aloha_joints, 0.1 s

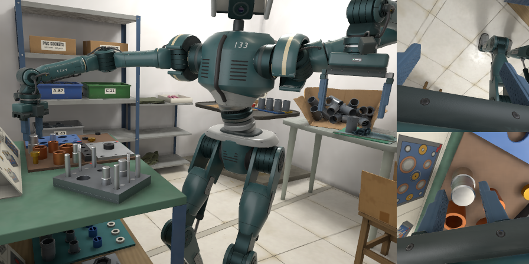R joints 81 65 -96 59 -86 76 -110, 486 -553 74, 0 0 -100, -97 -23 0, 44. L joints 29 115 -21 122 114 -87 21, 293 425 279, 0 0 -100, 0 -100 0, 110. Torso joints 382. Base. Camera 1037 505 361, -82 -53 -22, -55 83 5
[0.515, 2.000, -0.369, 2.128, 1.982, -1.526, 0.362, 1.00, 1.421, 1.130, -1.677, 1.026, -1.503, 1.334, -1.913, 0.40, 0.382, 0.000, 0.000, 0.000]

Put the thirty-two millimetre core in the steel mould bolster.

[0.516, 2.000, -0.370, 2.128, 1.982, -1.526, 0.362, 1.00, 1.398, 1.120, -1.677, 1.011, -1.498, 1.313, -1.919, 0.04, 0.382, 0.000, 0.000, 0.000]
